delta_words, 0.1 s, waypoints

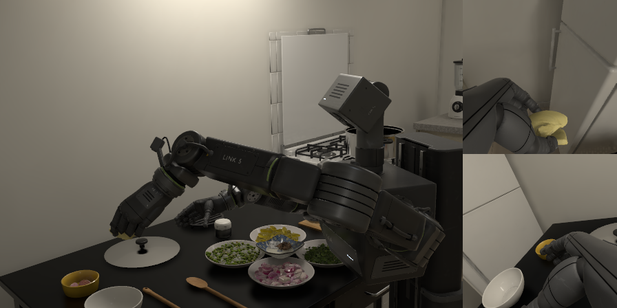R -136 513 1365, -47 42 -78, -86 1 52, 81, tips 13 -10 103, 18 89 104, 3 90 105, -11 90 102, -24 88 86. L -219 346 905, -45 77 45, 60 -12 79, 17, tips 12 -18 105, 12 -60 105, 5 -36 60, -8 -34 54, -18 -33 48. Base. Camera 728, -1 23 97, 100 4 0

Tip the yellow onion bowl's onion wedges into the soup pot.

R right 6 up 2 away 2 tipaway 0 L right 6 up 4 away 2 tipaway 0 close 4t500498499i500502500r500500500l500500500 B514504517
